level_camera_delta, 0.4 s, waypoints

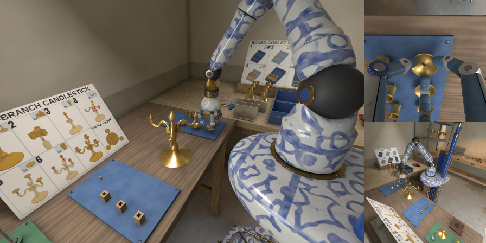R 111 426 695, 0 100 1, -87 1 -50, 31, tips 0 -22 145, 19 11 146, -23 12 146. Base. Camera 1274, -2 50 87, 100 5 0

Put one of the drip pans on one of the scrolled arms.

R500440500500500500485t500503499i494497497m506497498 B500500500
